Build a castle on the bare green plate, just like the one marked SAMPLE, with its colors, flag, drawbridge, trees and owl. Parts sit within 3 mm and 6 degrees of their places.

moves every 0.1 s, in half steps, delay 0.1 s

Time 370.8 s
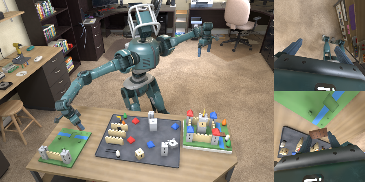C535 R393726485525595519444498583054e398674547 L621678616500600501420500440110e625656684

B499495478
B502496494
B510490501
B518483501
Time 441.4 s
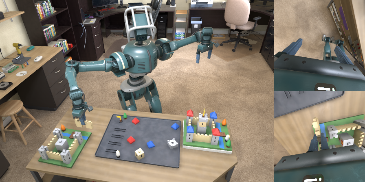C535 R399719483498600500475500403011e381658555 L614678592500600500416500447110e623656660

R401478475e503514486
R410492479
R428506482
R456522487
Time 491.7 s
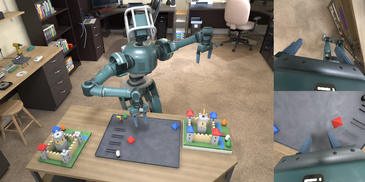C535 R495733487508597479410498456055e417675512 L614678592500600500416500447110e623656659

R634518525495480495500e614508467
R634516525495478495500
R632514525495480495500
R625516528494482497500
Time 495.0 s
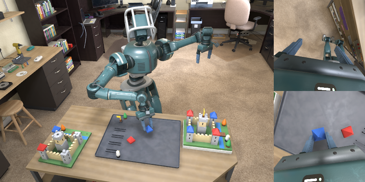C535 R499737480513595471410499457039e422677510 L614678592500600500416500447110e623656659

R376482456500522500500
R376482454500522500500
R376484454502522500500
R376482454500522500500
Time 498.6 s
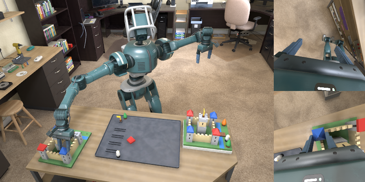C535 R382728438490595471404498527039e395673529 L614678592500600500415500447110e623656659

R500510500
hold
hold
R500502498500500500500
hold
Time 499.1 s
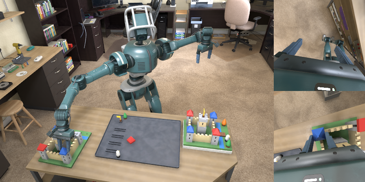C535 R381728439489595470404498527039e395673529 L614678593500600500415500447110e623656659

hold
R500502500
hold
R500500500
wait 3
R500500500500500500510
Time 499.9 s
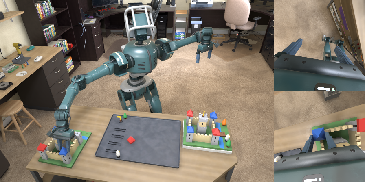C535 R381728438489595470404497527039e395673529 L614678592500600500416500447110e623656659

hold
hold
hold
R500490500
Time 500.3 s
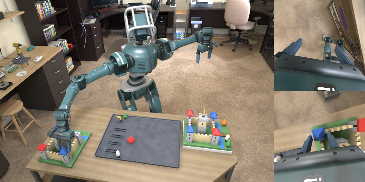C535 R381728438489595470404497527049e395673529 L614678592500600500415500447110e623656659

R500466500502500498500
R504442501
R511432504500498498500
R528442511502492498500
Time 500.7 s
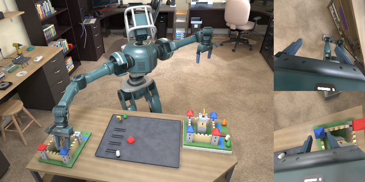C535 R382720439490595471404498527049e395672528 L614678592500600500415500447110e623656659

R559472521506482499500
R588500531508474500505
R603518538510470500500
R604524540511470498500
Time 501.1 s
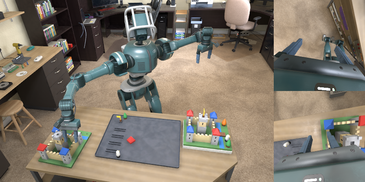C535 R396715443494596474401498513054e393671531 L614678592500600500415500447110e623656659

R607530539511470498500
R607532539512470500500
R607532539512468500500
R605532538510468500500
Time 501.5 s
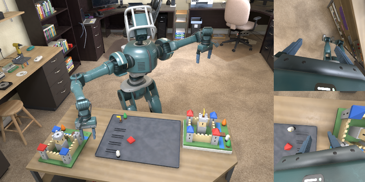C535 R418721452499598481400497491054e392671532 L614678592500600500416500447110e623656659

R604532540510468500500
R604532540510470502500
R605530538509470504500
R603530538509470504500e536504462
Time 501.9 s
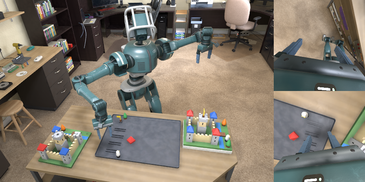C535 R440728460502599488405498468054e396673528 L614678592500600500415500447110e623656659

R603530538511468504500e542506463
R601528537509470504500
R599532537509470504500
R587530533507474503500
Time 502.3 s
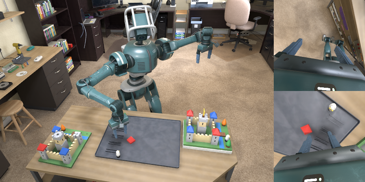C535 R462734468500600496415498448054e405675520 L614678592500600500415500447110e623656659

R565530524506480503500
R536526515504488503500
R513514505
R504504501
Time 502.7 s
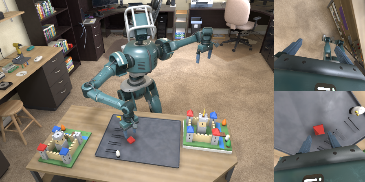C535 R474740472498600499422498437054e413678515 L614678592500600500415500447110e623656659

hold
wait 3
R498498500
hold
hold
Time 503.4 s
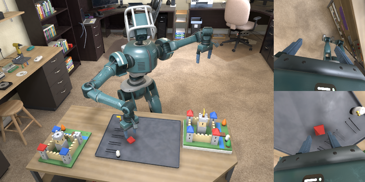C535 R474740472499600499422499437054e414678515 L614678592500600500415500447110e623656659

hold
R501520496
R499542496
R500554498
R502550498500500500494
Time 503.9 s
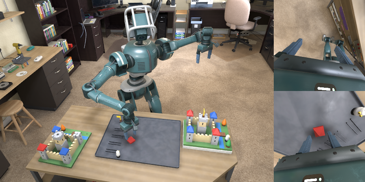C535 R473744472498600499422498437054e414680514 L614678592500600500416500447110e623656660

R502536498
R500520500
R498508500
hold
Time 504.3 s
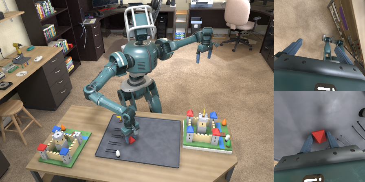C535 R474752472498600500422498437048e415682514 L614678592500600500415500447110e623656659

R500500500
R500500500498500500480
hold
hold
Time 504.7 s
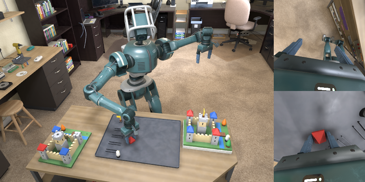C535 R474752472498600499422498437043e415682514 L614678592500600500415500447110e623656659

hold
R500496500
R498476502
R487456502500496500500
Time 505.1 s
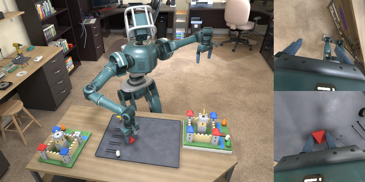C535 R473752472498600499422498437040e415682514 L614678592500600500415500447110e623656659

R461452501502490500500
R431460499502486500500
R411464499502482498500
R402466500500480500500
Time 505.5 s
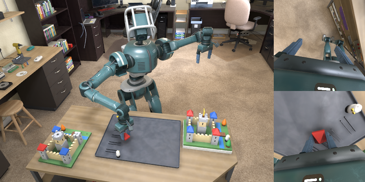C535 R463742472499600499427498432040e409679518 L614678592500600500415500447110e623656659

R400468499500478500500
R400468499502478500500
R400468499502478500500
R400466499500478500500
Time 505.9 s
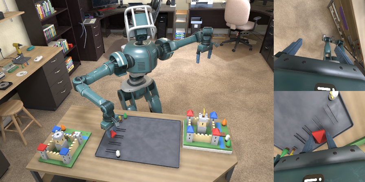C535 R442735472499600500439499421040e397674527 L614678592500600500415500447110e623656659

R398466501500480500500
R398466501500480500500
R400468499500478500500
R400468499502478500500
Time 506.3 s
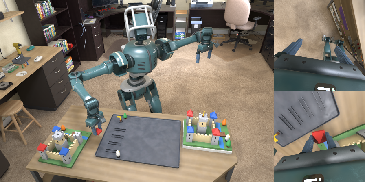C535 R421728472499600499452499412040e389670537 L614678592500600500415500447110e623656660

R400468499502478502500e481496527
R402470500500478500500e483500525
R409482499500480500500
R419498499500484500500
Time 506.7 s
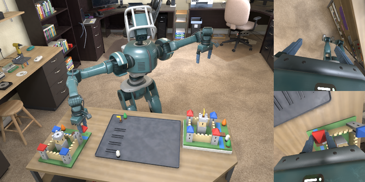C535 R400721472499600500466500406040e385669543 L614678592500600500416500447110e623656659

R449518499500488502500
R476530499
R494522501
R498508500
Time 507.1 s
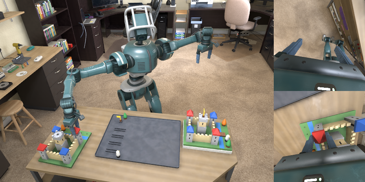C535 R391725472498600500473500404040e384668545 L614678592500600500415500447110e623656659

hold
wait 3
R502500500
hold
hold
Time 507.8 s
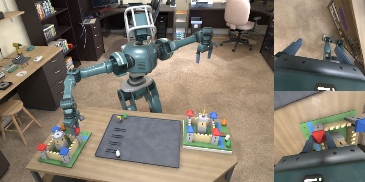C535 R391725472498600500473500404040e384668545 L614678592500600500416500447110e623656659

R500500500
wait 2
R500502500
R500506500
R500510500
R500512500
R500512500
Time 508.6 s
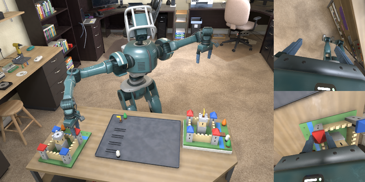C535 R391727472498600500473500404040e384668545 L614678592500600500415500447110e623656659

R500512500
R500512500
R500512500
hold
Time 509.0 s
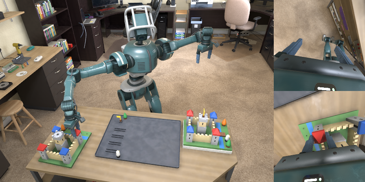C535 R391729472498600500473500404040e384668545 L614678592500600500415500447110e623656659

hold
R500506500
hold
R500502500500500500500
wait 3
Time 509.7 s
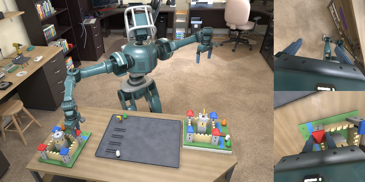C535 R391729472498600500473499404040e383668545 L614678592500600500416500447110e623656659

R500500500
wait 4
R500500500500500500510
hold
hold
hold
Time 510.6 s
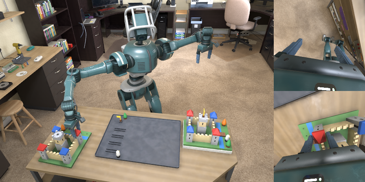C535 R391729472498600500473499404050e383668545 L614678592500600500415500447110e623656659

R500488500
R500462500
R500436500502498500500
R502418500
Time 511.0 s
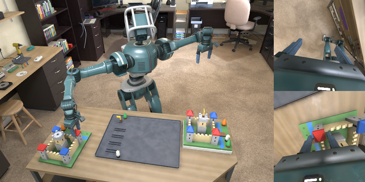C535 R391726472498600500473499404050e383668546 L614678592500600500415500447110e623656659

R513426494500492500500
R533452486500478500500
R555484476500462500488
R578508466500448500500
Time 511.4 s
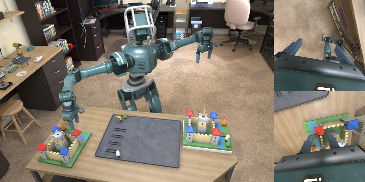C535 R394712470498600500480500402050e385668543 L614678592500600500415500447110e623656659

R591522458500440500500
R596532457500436500500
R596538457500436500500
R595538459500436500500
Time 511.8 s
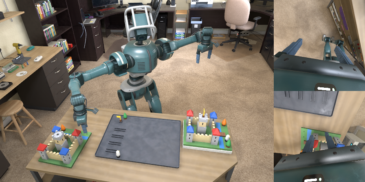C535 R412715462498600500521500402038e392671533 L614678592500600500415500447110e623656659

R596538457500436500500
R596538457500436500500
R596538457498436500500e562512451
R596538457498436500500
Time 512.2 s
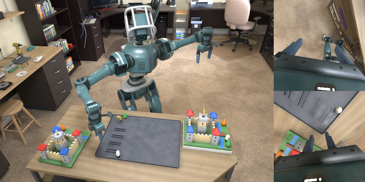C535 R432724453498600500564501423038e403675521 L614678592500600500415500447110e623656659

R589536460498440500500
R580536466500448500500
R558538474500460500500
R531540486498478500500
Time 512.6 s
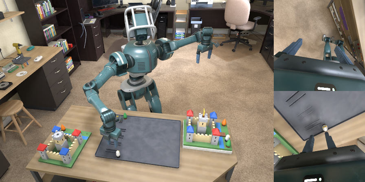C535 R451732445499600500590501457038e418677512 L614678592500600500415500447110e623656660

R511536494498492500500
hold
R500504500
hold
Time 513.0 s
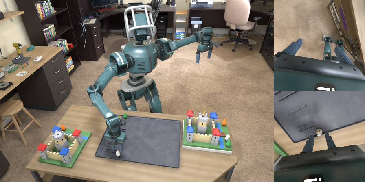C535 R455739443499600499594501466038e423680510 L614678592500600500415500447110e623656660

hold
hold
R500524500500502500500
R498548500500504500500
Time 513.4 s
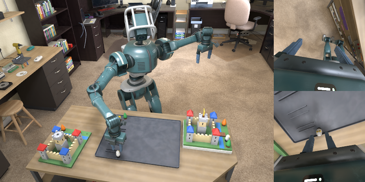C535 R455739443499600499594501466038e423680510 L614678592500600500416500447110e623656660

R498560500
R500554498500500500494
R502538500
R500522500
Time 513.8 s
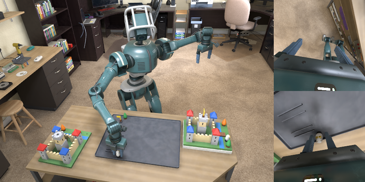C535 R455750443499600499594501465033e424684510 L614678592500600500415500447110e623656659

R500508500
hold
hold
R500500500500500500480
hold
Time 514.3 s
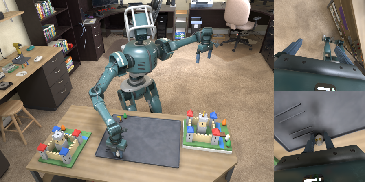C535 R455752443499600499594501465032e425685510 L614678592500600500415500447110e623656660

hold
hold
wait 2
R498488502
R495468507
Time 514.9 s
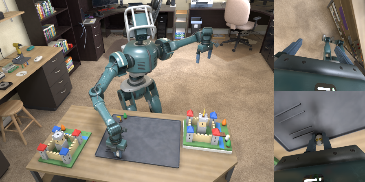C535 R455752443499600499594501465022e425685510 L614678592500600500415500447110e623656660

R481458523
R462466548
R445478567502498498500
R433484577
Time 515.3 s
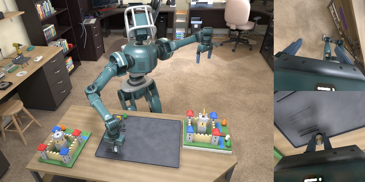C535 R451745448498600498594501465023e416682514 L614678592500600500415500447110e623656659

R428486578502496500500
R427484576
R423484573502498500500
R419484570502498498500
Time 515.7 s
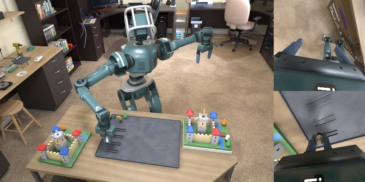C535 R437741464498600499594501467022e398676527 L614678592500600500416500447110e623656660

R416486568502496498500
R413488563502496500500
R412490559502496500500e460466574
R408496554e466474573
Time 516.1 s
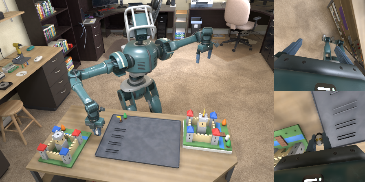C535 R419738478499600499595501469022e385667542 L614678592500600500416500447110e623656659

R405500549502498500500
R404500543500496500500
R414506535
R433518522500498500500
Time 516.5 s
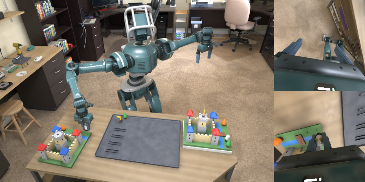C535 R399737489499600500596501472022e379662557 L614678592500600500415500447110e623656659

R459532513
R483540505
R496534501
R500518498
